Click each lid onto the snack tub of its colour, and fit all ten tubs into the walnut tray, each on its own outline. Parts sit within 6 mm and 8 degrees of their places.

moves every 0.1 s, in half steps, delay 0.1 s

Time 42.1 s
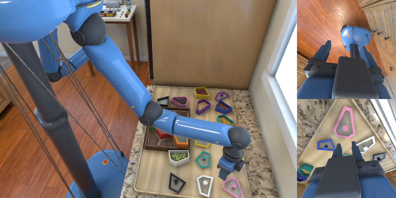C541 R577705362499600501432500427033e505644397 L432699540500600500562500421094e371660492

R529508464
R515502484
hold
hold
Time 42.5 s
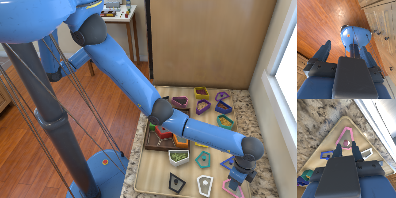C541 R581706357500600500432500427033e510639393 L432699540500600500562500421094e371660492

hold
R501528503
R501552503500498500467
R502540501
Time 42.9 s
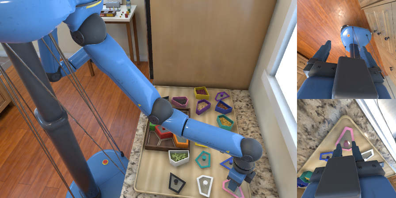C541 R581712358500600500432500426033e511639393 L432699540500600500562500421094e371660492

R502516501
hold
hold
R500500500
